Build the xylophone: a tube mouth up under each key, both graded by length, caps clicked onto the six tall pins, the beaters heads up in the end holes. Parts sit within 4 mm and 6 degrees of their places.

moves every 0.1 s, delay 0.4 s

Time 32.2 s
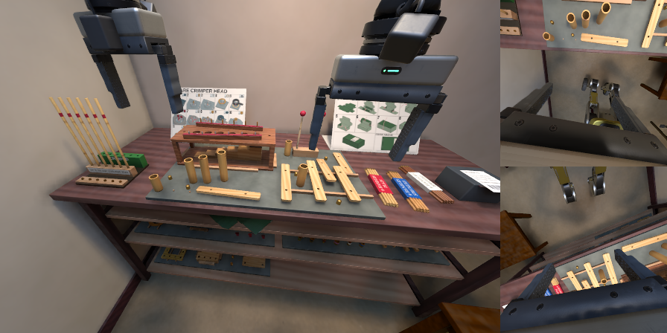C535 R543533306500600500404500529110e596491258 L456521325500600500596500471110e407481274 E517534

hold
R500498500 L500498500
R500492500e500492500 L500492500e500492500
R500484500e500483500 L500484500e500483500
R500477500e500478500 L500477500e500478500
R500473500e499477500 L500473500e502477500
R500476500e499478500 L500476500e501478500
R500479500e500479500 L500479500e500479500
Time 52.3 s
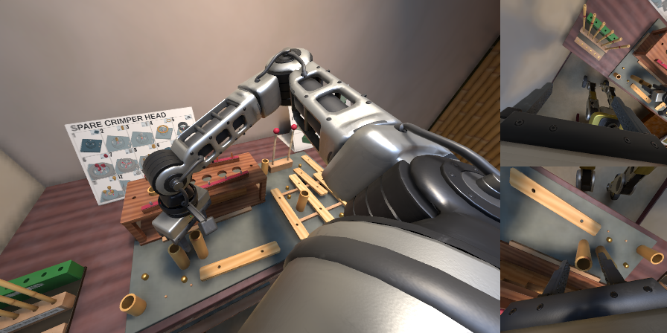C540 R468600299500600500455500411049e522519339 L392519231500600500570500572110e415479164 E454540

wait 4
R500490500
R499478501
R498464504500499500500
R496456507e511477497
R492452512500499500500e510477496
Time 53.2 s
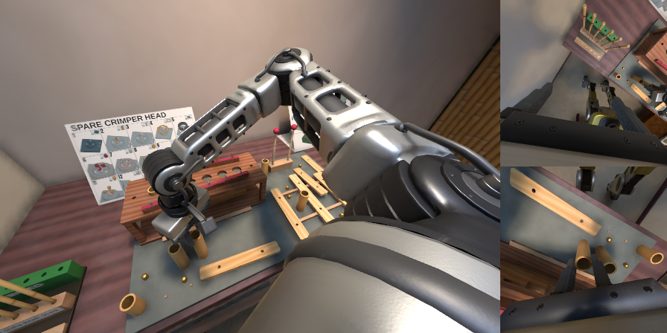C540 R468600299500600500455500411029e522519339 L392519231500600500570500572110e415479164 E454540

R488453517500498500500e507481495
R485455521e504484495
R483457524500498500500
R480461528500497500500
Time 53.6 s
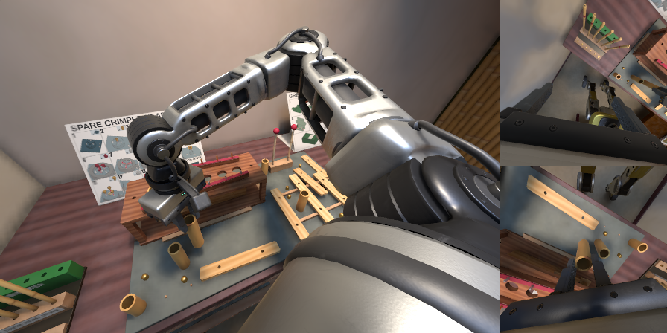C540 R467584301500600500456500410029e525512338 L392519231500600500570500572110e415479164 E454540

R478467531
R475478536501498500500
R472490539501498500500e480499495
R472505540501498500500
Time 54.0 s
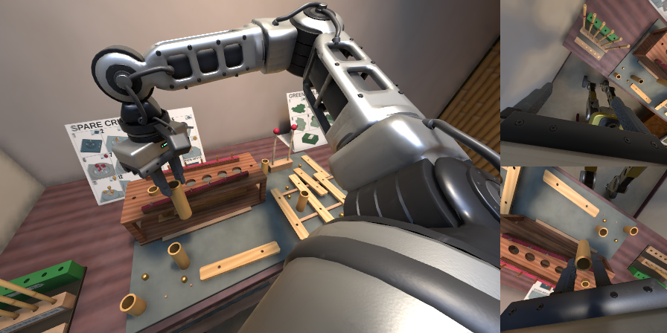C540 R460564310500600500459500409029e528505336 L392519231500600500570500572110e415479164 E454540

R474517537
R483525526501499500500
R491525514
R497515504
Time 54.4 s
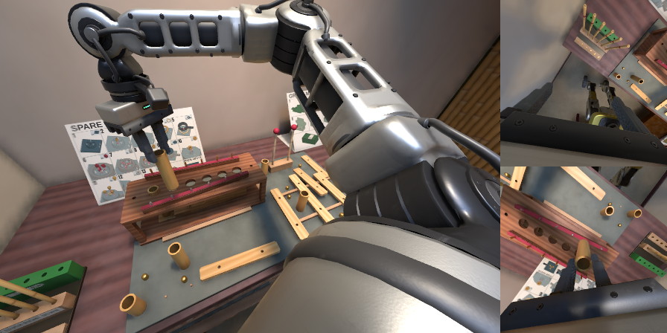C540 R451556324500600500461500408029e522504334 L392519231500600500570500572110e415479164 E454540

R499505501
hold
hold
R500502500
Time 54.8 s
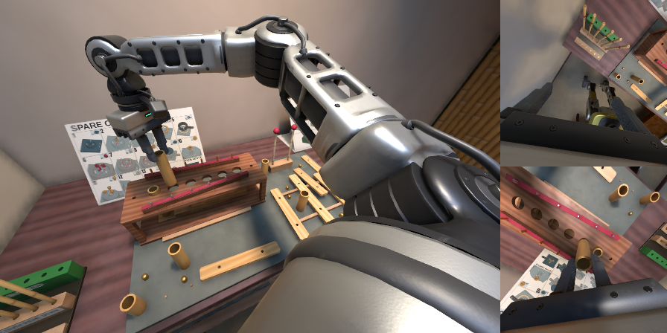C540 R443566335501600500463501407029e515509334 L392519231500600500570500572110e415479164 E454540

R501505499499500501500
R501508500
R500510500
R499514500
R500520500
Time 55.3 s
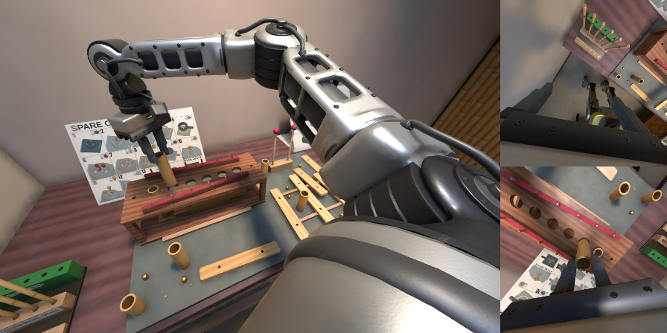C540 R442566336500600501463501407029e514510334 L392519231500600500570500572110e415479164 E454540

R500530500
R500539500
R500540500e496515502
R500535500
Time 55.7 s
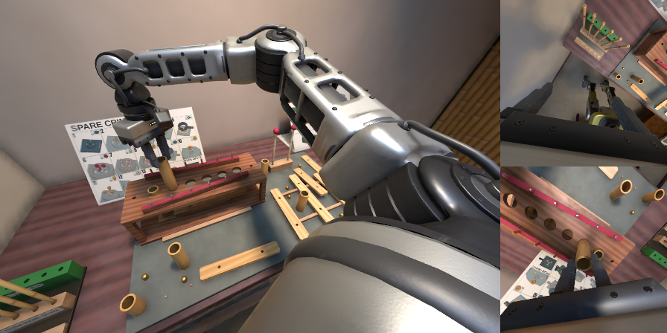C540 R443570335499600500463500407029e515512335 L392519231500600500570500572110e415479164 E454540

R500525500
R500516500
R500507500
R500502500
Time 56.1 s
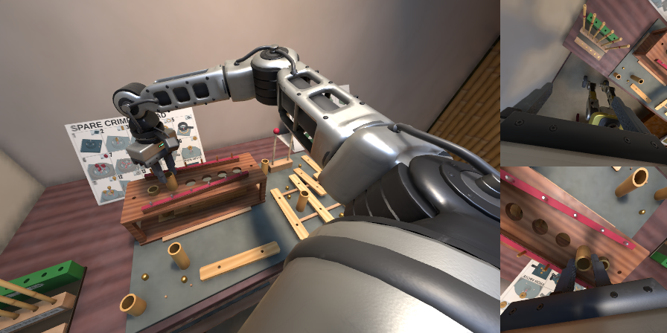C540 R443584335500600500463500407029e514518336 L392519231500600500570500572110e415479164 E454540

hold
hold
R500500500500500500513
hold
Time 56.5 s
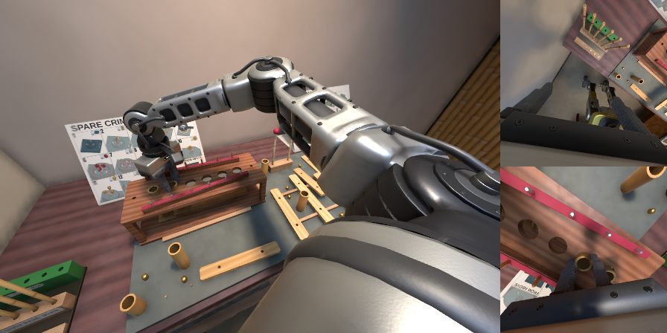C540 R443594335500600500463500407029e513522337 L392519231500600500570500572110e415479164 E454540

hold
hold
R500494499
R500482499
R502470494500499500500
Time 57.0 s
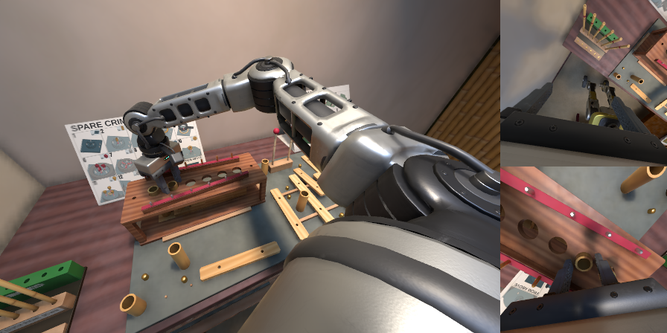C540 R443594335500600500463500407042e513522337 L392519231500600500570500572110e415479164 E454540

R505463486
R508466475500498500512
R511478465e507482498
R514494458500498499500
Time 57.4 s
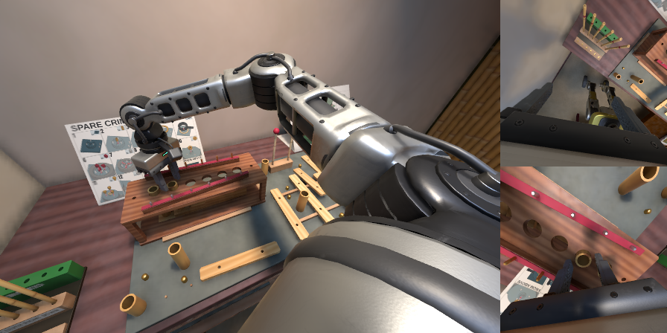C540 R443589335499600500463500407042e514520337 L392519231500600500570500572110e415479164 E454540

R514509457500497499500
R514520459499497500500
R513526460499498500500
R513528462499498500500
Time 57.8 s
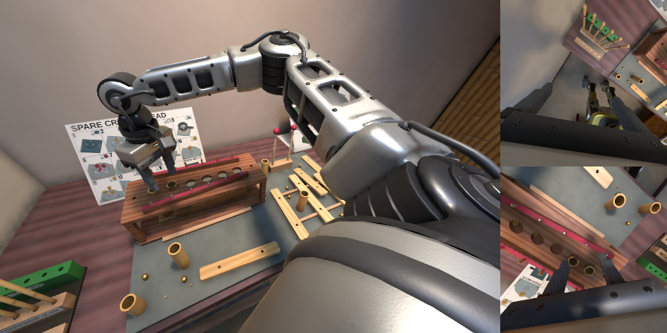C540 R447577323499600500465500406054e517513336 L392519231500600500570500572110e415479164 E454540

R512527462500498500500e487506497
R511525468500498500500e486506496
R508521477e489506497
R504514487
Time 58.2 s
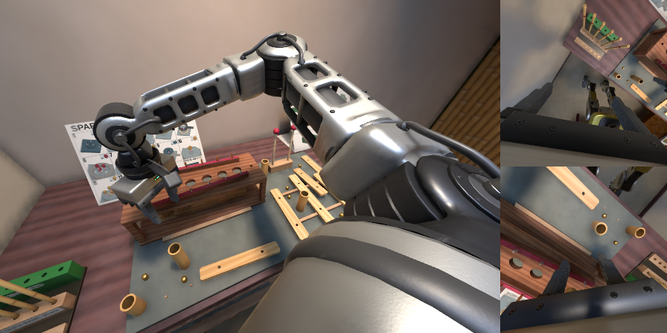C540 R453586305500600500469500405054e516513336 L392519231500600500570500572110e415479164 E454540

R501506495
hold
hold
R500508500
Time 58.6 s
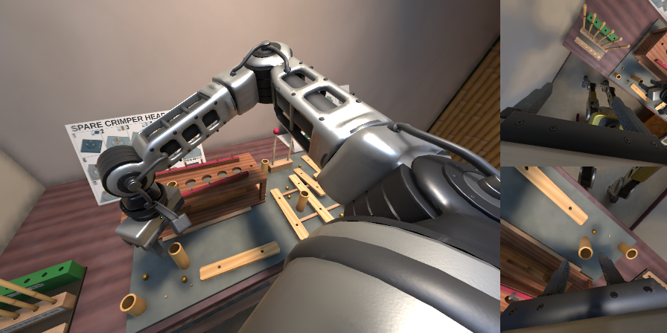C540 R457596293500600500471500404054e511516335 L392519231500600500570500572110e415479164 E454540

R500517500
R500518500
R500514500
R500508500
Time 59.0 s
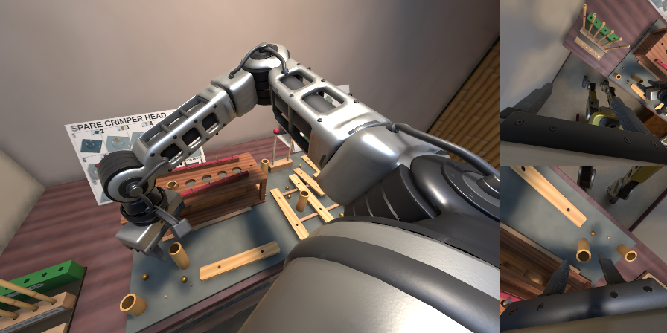C540 R457597292500600500471500404054e510517335 L392519231500600500570500572110e415479164 E454540

hold
hold
R500499500500500499460
R500499500500500499460
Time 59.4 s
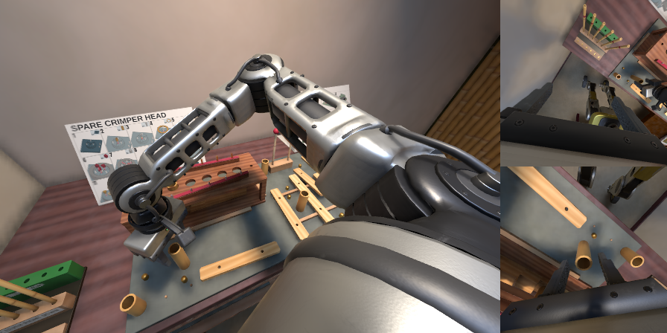C540 R457603292500600500471500404054e508521335 L392519231500600500570500572110e415479164 E454540

R500500500500500500461
hold
hold
hold
R500490502
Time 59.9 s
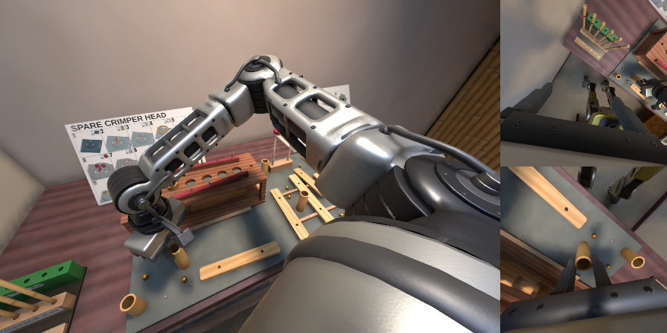C540 R457604292501600500471500404029e508521334 L392519231500600500570500572110e415479164 E454540

R500479504
R499467512
R499459520500501500500
R499455524500502500500
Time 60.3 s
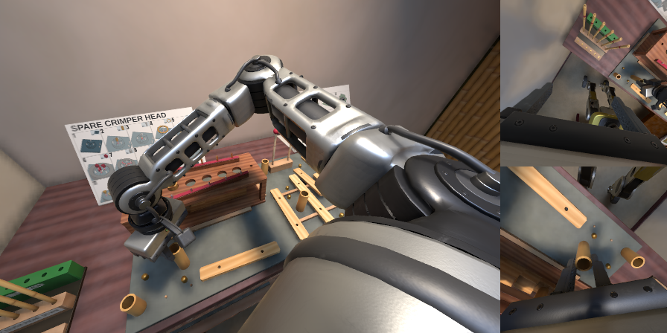C540 R457603292500600500471500404028e508521335 L392519231500600500570500572110e415479164 E454540

R499455525500502500500e520480501
R498456527500502500500e519481500
R498457529500502499500e516484499
R499459532500502499500e514488499
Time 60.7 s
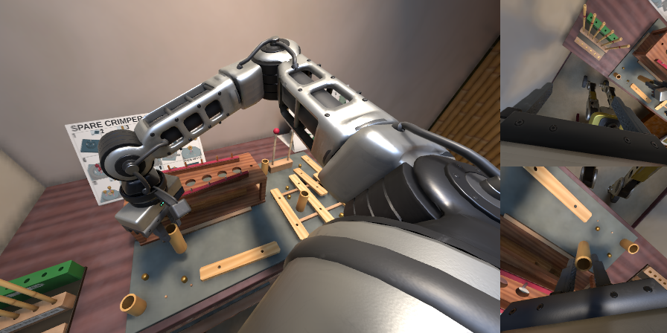C540 R457591297500600500471500404028e514515336 L392519231500600500570500572110e415479164 E454540

R499463536500502500500e512490499
R498474542500502500500
R498488547501502500500
R498505548501502500500
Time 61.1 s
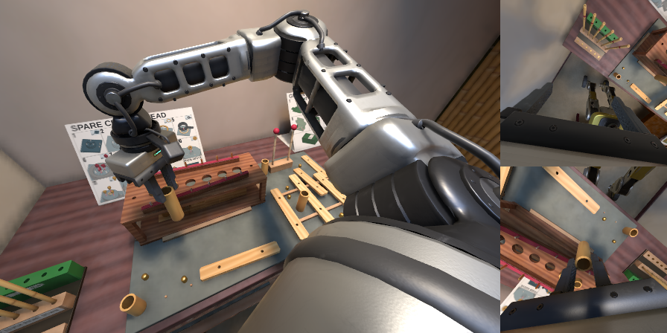C540 R456569310500600499467500405028e522507336 L392519231500600500570500572110e415479164 E454540

R498517545
R498523531500501500500
R499522516
R499514505
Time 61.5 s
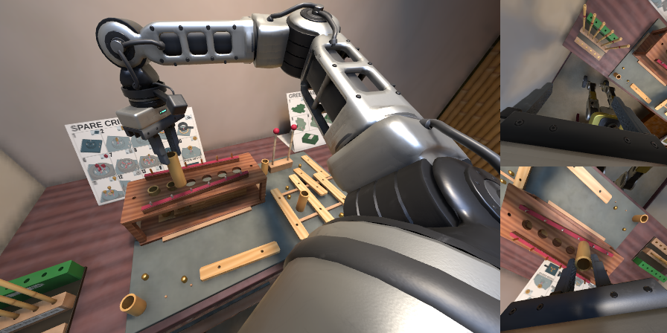C540 R455560329500600499465500406028e527506336 L392519231500600500570500572110e415479164 E454540

R500505501
hold
hold
R500502499
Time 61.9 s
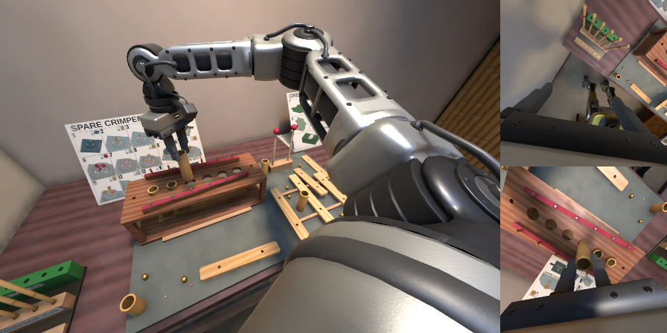C540 R455569341500600499464499407028e527511338 L392519231500600500570500572110e415479164 E454540

R500504499501500500500
R500507500
R500509500
R500513500
R500517500
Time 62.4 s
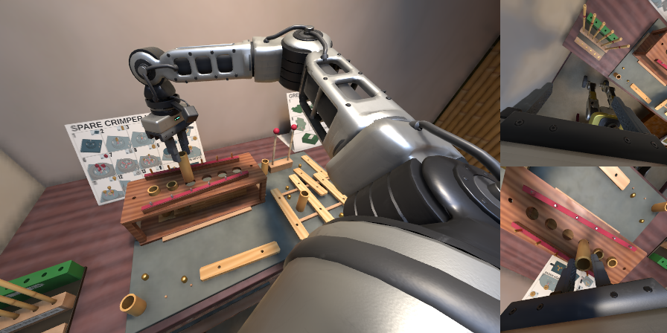C540 R455569341500600499464500407028e527512338 L392519231500600500570500572110e415479164 E454540

R500527500e499509502
R500535500e497511502
R500535500e497513502
R500530500e496511501
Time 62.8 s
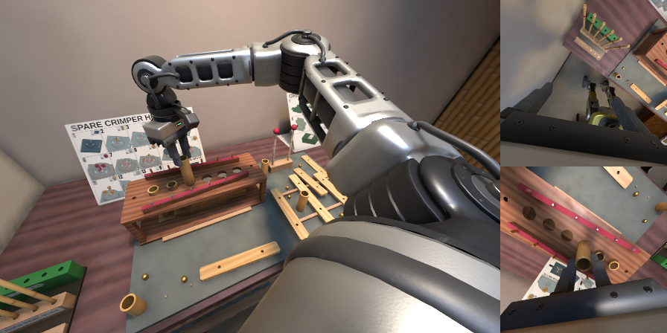C540 R455574340500600500464501407028e526513339 L392519231500600500570500572110e415479164 E454540

R500521500e497509501
R500513500
R500506500
hold
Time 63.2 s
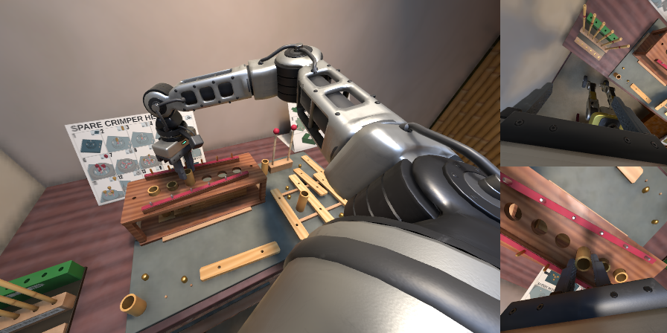C540 R455587340500600500463500407028e525518340 L392519231500600500570500572110e415479164 E454540

hold
R500500500500500500514
hold
hold
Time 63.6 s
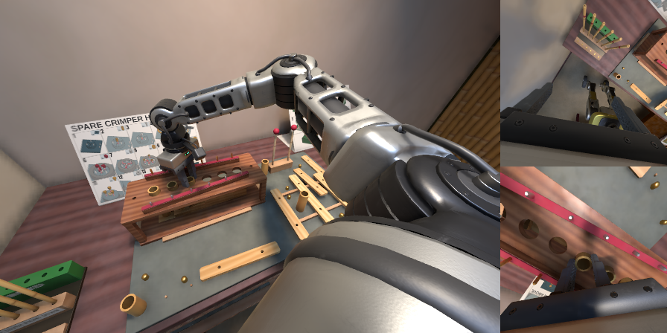C540 R455594340500600500464500407028e525521340 L392519231500600500570500572110e415479164 E454540

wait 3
R500498500
R503486500500502500500
R508474499500504500500
R525472499500508500500
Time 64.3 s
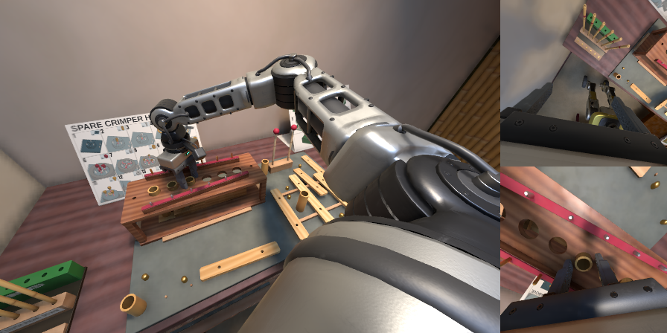C540 R455594341500600500463500407042e525521340 L392519231500600500570500572110e415479164 E454540

R542478499500513500512
R549485500500517500500
R549492499499519500500
R546497499499519500500
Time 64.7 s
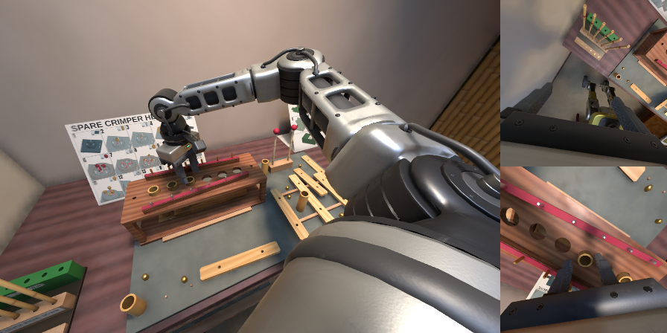C540 R457587340500600501460501409042e527519340 L392519231500600500570500572110e415479164 E454540

R544500499500519499500e542505493
R542503499500519499500e539507491
R540505499500519500500e538511489
R539507499499519500500e537514487
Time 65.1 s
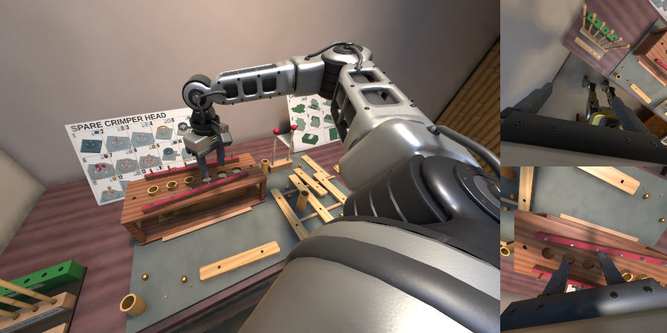C540 R478581340500600500438500422054e547517340 L392519231500600500570500572110e415479164 E454540

R538508500499518500500e536516485
R538510500500518499500
R538511499500519499500
R539512499500519500500
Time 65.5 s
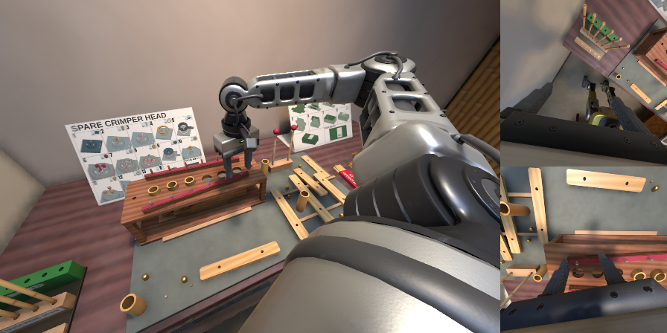C540 R496582339500600500418500443054e566521336 L392519231500600500570500572110e415479164 E454540

R540513499500519500500
R542514499500518499500e533524468
R544515499500518500500e531526463
R547516500500518500500e530525458
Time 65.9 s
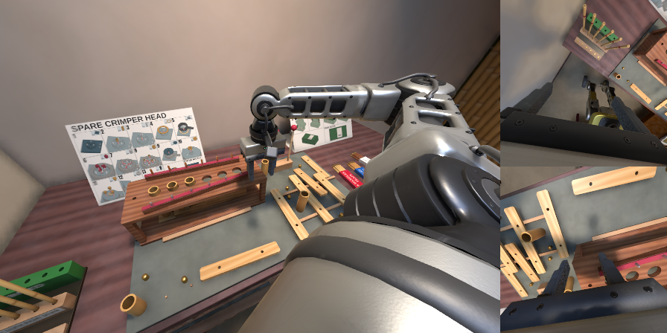C540 R513587339500600500405500468054e582528329 L392519231500600500570500572110e415479164 E454540

R548517499500517500500e527521455
R540516499500512499500e519516463
R527514500500507499500
R514508501
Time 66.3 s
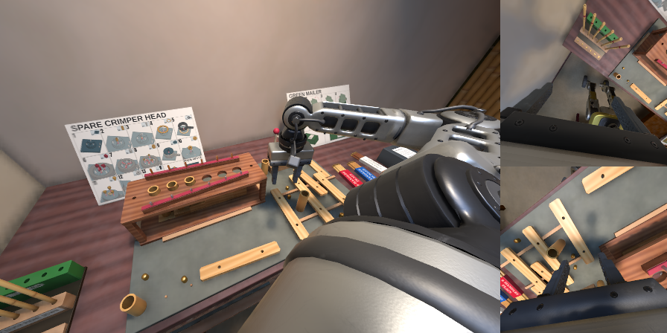C540 R531593339499600500400499495054e597538314 L392519231500600500570500572110e415479164 E454540

R505503500500501500500
hold
hold
R500509498
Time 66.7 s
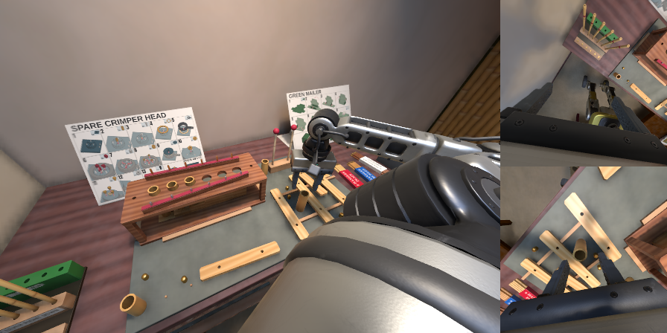C540 R546599339500600500401500511054e606545299 L392519231500600500570500572110e415479164 E454540

R501517497
R501518498
R500514499
R500508500
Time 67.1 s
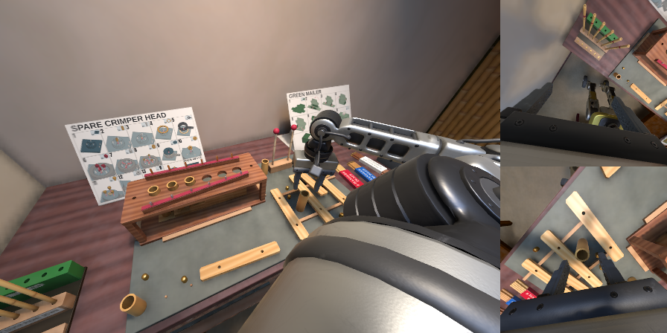C540 R547600339500600500401500512054e606546297 L392519231500600500570500572110e415479164 E454540

hold
R500500500
R500500500500500500460
R500500500500500500460
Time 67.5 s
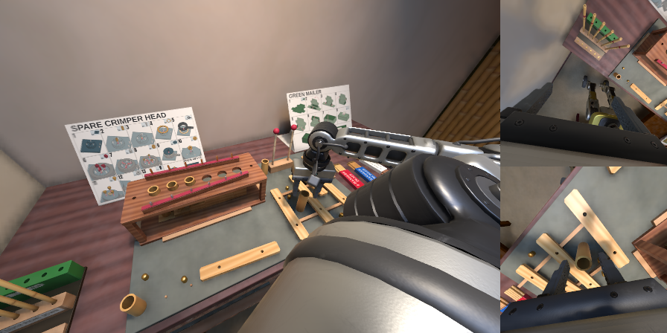C540 R547606338500600500401500512054e606545297 L392519231500600500570500572110e415479164 E454540

R500500500500500500460
R500500500500500500490
R500500500500500500490
R500500500500500500490
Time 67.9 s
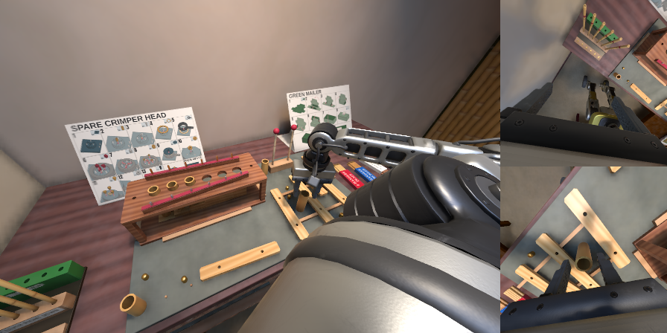C540 R547607338500600500401500512034e606545297 L392519231500600500570500572110e415479164 E454540

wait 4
R497490500e499503501
R493480500500502500500e497502505
R481474498500505500500e493496516
R469470497500508500500e487492528
R462468497500511500500e481488536
R461467496499513500500e477484538
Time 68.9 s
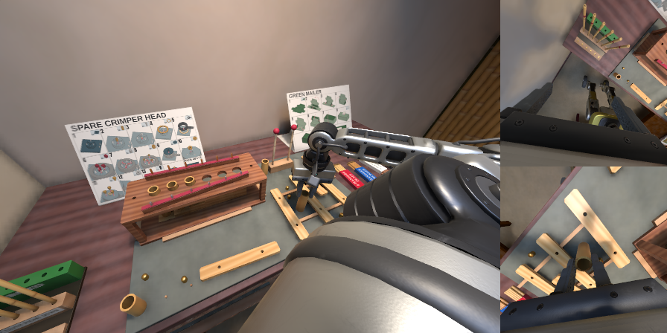C540 R547606338500600500401500512029e606545297 L392519231500600500570500572110e415479164 E454540

R461467496499514500500
R461467496500515500500
R461468497500517500500
R460469498500518500500
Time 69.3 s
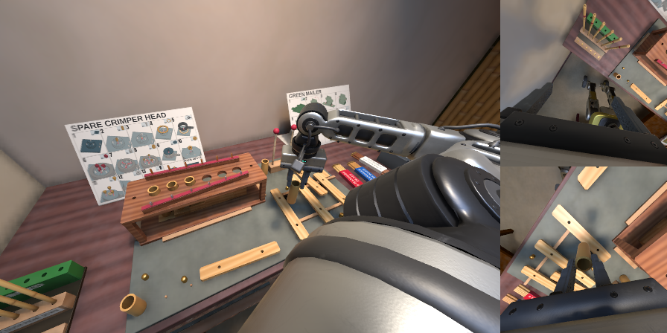C540 R535593337500600500403500523029e601542308 L392519231500600500570500572110e415479164 E454540

R460471499500518501500
R460472500500518501500
R459473501500518501500
R457475504500517500500
